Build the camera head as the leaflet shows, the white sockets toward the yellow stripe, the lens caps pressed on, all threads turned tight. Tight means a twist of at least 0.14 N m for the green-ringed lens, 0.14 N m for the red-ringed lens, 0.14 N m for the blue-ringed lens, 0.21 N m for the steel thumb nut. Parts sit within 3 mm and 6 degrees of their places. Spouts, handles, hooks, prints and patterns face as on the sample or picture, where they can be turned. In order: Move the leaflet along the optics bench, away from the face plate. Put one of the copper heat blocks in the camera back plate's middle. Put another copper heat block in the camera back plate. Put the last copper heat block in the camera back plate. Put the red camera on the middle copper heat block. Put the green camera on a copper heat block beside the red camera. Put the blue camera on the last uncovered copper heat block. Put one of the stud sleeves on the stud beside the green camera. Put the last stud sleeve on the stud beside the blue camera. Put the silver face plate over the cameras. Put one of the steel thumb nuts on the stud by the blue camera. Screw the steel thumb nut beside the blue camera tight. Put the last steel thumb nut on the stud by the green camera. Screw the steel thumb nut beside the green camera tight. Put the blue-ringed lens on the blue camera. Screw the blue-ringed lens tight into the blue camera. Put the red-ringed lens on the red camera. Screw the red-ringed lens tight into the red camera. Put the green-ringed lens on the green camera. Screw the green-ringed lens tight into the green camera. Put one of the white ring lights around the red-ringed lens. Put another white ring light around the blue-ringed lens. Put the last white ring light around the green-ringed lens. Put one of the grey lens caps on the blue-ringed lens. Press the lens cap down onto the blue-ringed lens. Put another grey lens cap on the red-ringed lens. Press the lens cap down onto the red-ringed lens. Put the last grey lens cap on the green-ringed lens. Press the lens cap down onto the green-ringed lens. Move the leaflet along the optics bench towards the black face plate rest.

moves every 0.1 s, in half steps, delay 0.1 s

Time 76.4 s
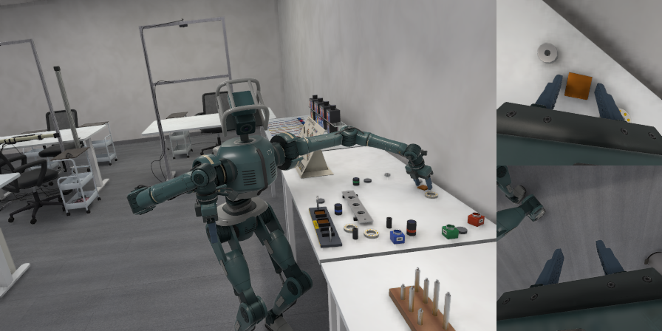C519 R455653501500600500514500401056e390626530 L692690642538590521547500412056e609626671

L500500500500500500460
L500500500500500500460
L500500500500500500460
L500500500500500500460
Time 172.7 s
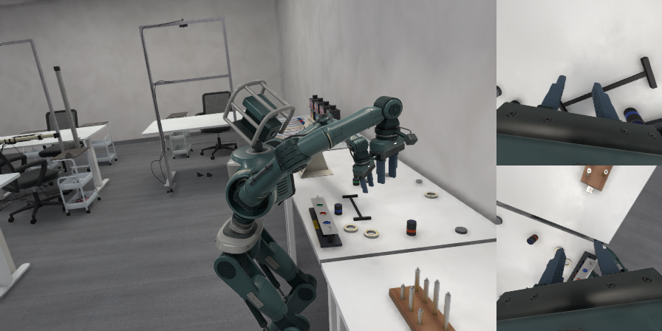C519 R592615495500600500422500438049e521583482 L619672613523597508437521425045e582608679

L586506554494466487500
L587506556494468487500
L587508556494468487500
L587508556493468485500
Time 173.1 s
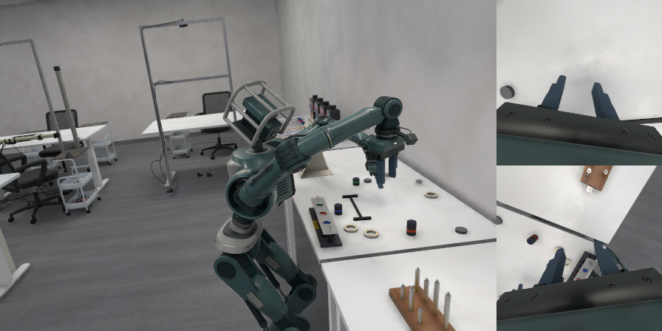C519 R592615495500600500422500437049e521583482 L639673626530595510461522411045e581611682

L586508554493468485500
L586508554491468485500
L586508554491468485500
L586508554491468485500e513510484
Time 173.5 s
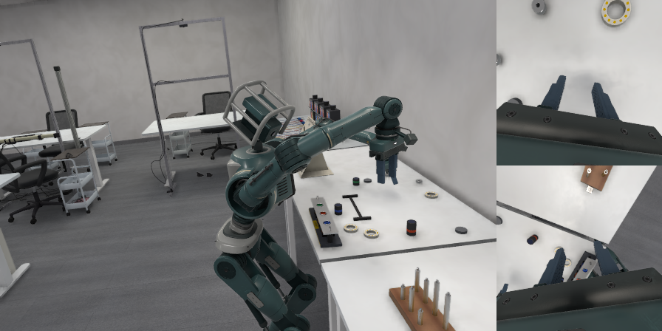C519 R592615495500600500422500437049e521583482 L656675637536592512483519403045e582614682

L588508554489468486500e516510477
L588510554489470484500
L586512552489470484500
L584512551489470484500
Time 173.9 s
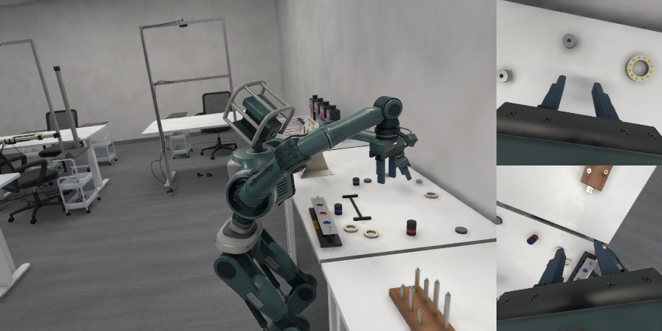C519 R592615495500600500422500438049e521583482 L677678651544589515512510401045e587619676

L579512546489474486500
L565512538490478488500
L545512525492484491500
L526510512495492493500
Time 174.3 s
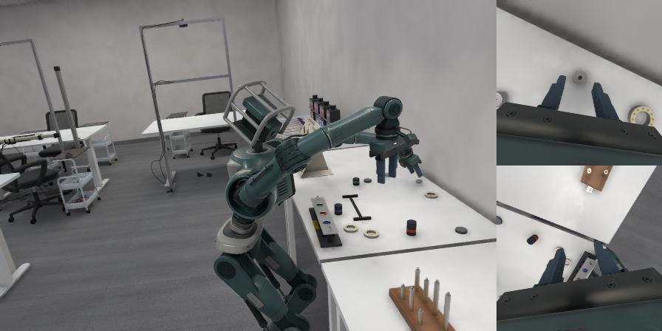C519 R592615495500600500422500437049e521583482 L690680660548586516529502404045e591624668

L515508506497496496500
L509504503500498498500
hold
hold
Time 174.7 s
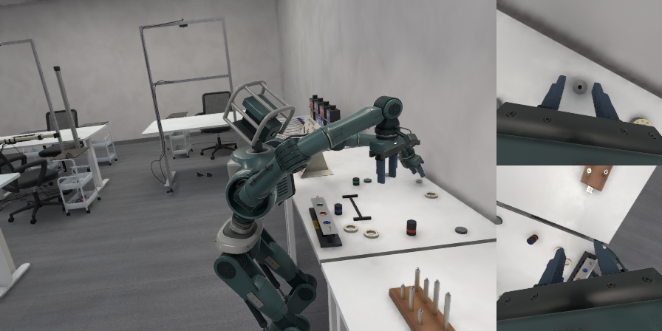C519 R592615495500600500422500437049e521583482 L694682661550585517532500405045e592627664

L501518494
L505536491
L505536493
L502526498
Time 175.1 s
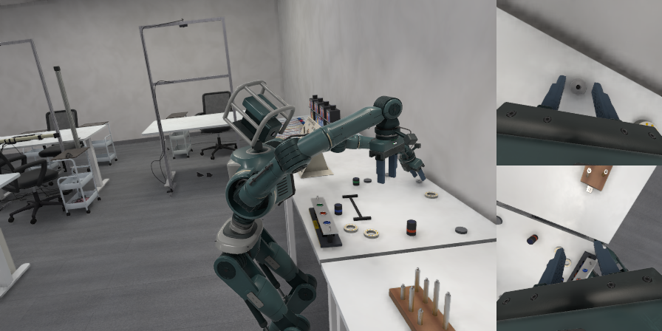C519 R592615495500600500422500437049e521583482 L694687660549585517531500405045e593629662

L500516498
L500510498
L500504500
hold
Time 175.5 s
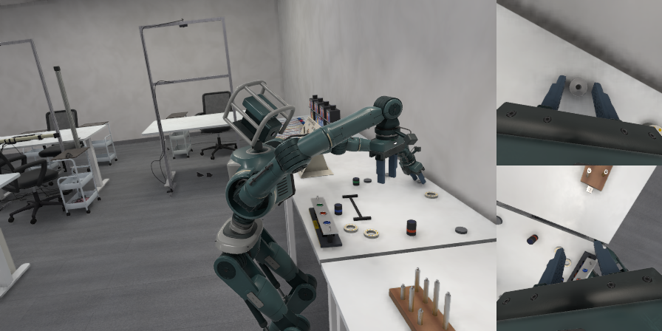C519 R592615495500600500422500437049e521583482 L694690660550585517532500405045e593632661

L500500500500500500460
L500500500500500500460
L500500500500500500460
L500500500500500500465
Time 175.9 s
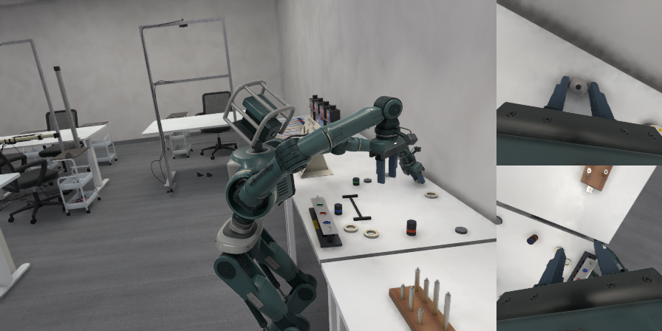C519 R592615495500600500422500437049e521583482 L694690660550585516531500405027e593632661

hold
hold
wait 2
L493472495
L486444486500504500500
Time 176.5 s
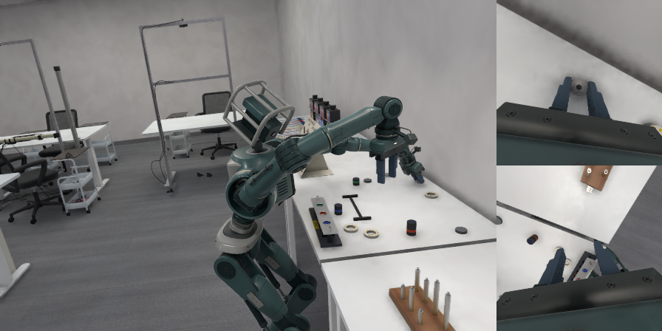C519 R592615495500600500422500437049e521583482 L694690659549585517531500405027e593632661

R498500500 L464438467498508502500
L443448449498510502500
L429458439500510502500
L422466432500510502500e472456541
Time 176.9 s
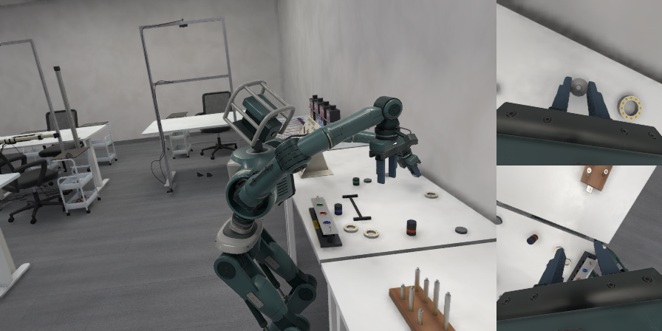C519 R592615495500600500422500437049e521583482 L683676649550585513525500403027e587620674

L421474428499510504500
L421478426499512504500
L419482426498512502500
L419484426498512502500
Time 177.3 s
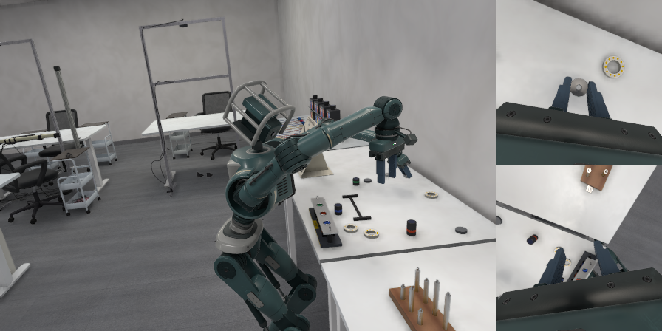C519 R592615495500600500422500438049e521583482 L667671635550586509517500401027e584614679

L419486426500512502500
L419488426500510502500
L419490426500510502500e500478488
L420490424498512502500e503476481
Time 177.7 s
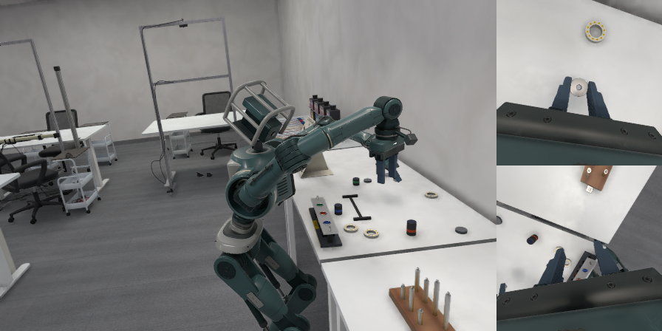C519 R592615495500600500422500438049e521583482 L647667617550586504508500400027e582610680

L418490424498512502500
L419492426500512502500
L421494426500512500500
L421494426500512500500
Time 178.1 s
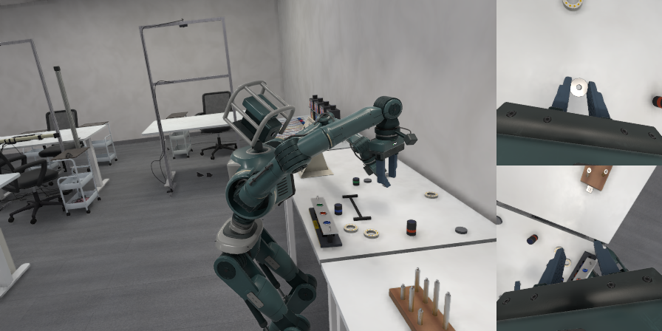C519 R592615495500600500422500437049e521583482 L629666601550587499499500400027e584606673

L419494428500510500500e514474449
L419494426498510500500e513472443
L421496426498512500500e512476437
L421498428500512502500
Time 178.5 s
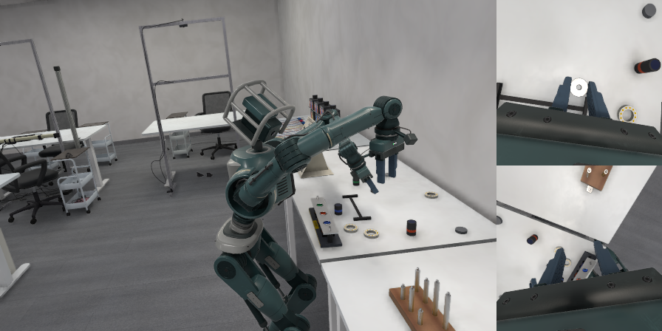C519 R592615495500600500422500437049e520583482 L610664584550586495490500400027e587600661

L421496426500512500500
L419498426500512500500
L419500426500512500500
L421500428500510500500e493482410
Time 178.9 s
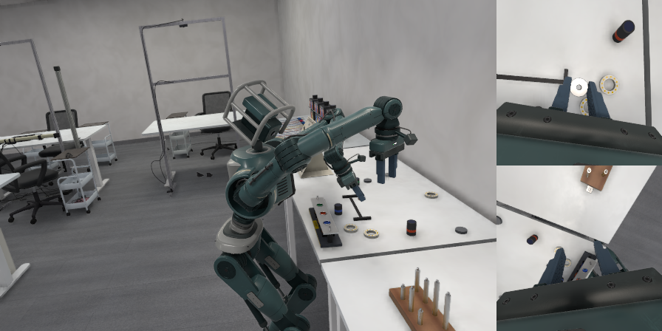C519 R592615495500600500422500437049e521583482 L592664568549586490481500402027e588597642

L421500428500510498500e484482407
L421500426498512498500e480488408
L419504426498512500500
L421504426500512500500
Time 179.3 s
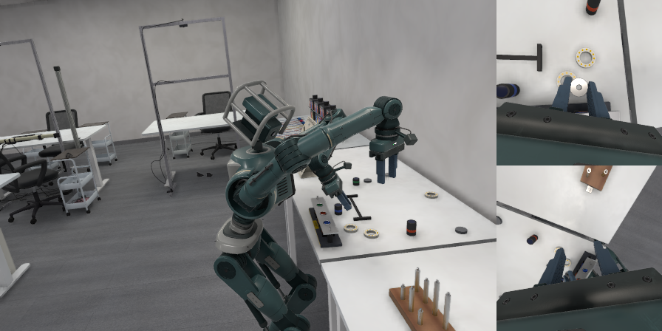C519 R592615495500600500422500438049e521583482 L576664554549586487474500403027e585594626

L426506431500512498500
L433508438500510498500
L450508454498508498500
L467508471
